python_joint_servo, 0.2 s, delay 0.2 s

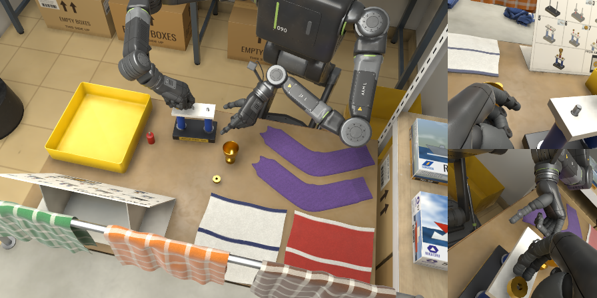R joints 94 49 -93 82 129 -87 -89, 452 -224 154, -1 1 -100, -50 87 1, 30, tips 15 24 124, 24 70 126, 7 70 125, -10 40 66, -22 39 60. L joints 54 20 -86 126 -3 -88 137, 388 -83 96, 31 -70 -65, -91 -40 0, 64, tips 15 7 124, 15 -100 125, 6 -43 75, -10 -40 66, -21 -39 60. Torso joints 292. Base. Camera 1099 304 1173, -47 -26 -84, -50 87 1
right.servo_j([1.644, 0.850, -1.631, 1.431, 2.250, -1.513, -1.545])
right.gripper.move(0.030)
right.move_thumb(0.015, 0.024, 0.124)
right.move_index(0.024, 0.070, 0.126)
right.move_middle(0.007, 0.070, 0.125)
right.move_ring(-0.010, 0.040, 0.066)
right.move_little(-0.022, 0.039, 0.060)
left.servo_j([0.939, 0.346, -1.504, 2.202, -0.053, -1.532, 2.387])
left.gripper.move(0.064)
left.move_thumb(0.015, 0.007, 0.124)
left.move_index(0.015, -0.100, 0.125)
left.move_middle(0.006, -0.043, 0.075)
left.move_ring(-0.010, -0.040, 0.066)
left.move_little(-0.021, -0.039, 0.060)
torso.move(0.292)
base.move(0.000, 0.000, 0.000)

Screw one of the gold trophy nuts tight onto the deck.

right.move_ring(-0.010, 0.040, 0.065)
right.move_little(-0.021, 0.040, 0.059)
left.servo_j([0.896, 0.296, -1.546, 2.065, -0.121, -1.445, 2.420])
left.move_middle(0.006, -0.043, 0.076)
left.move_little(-0.022, -0.039, 0.060)
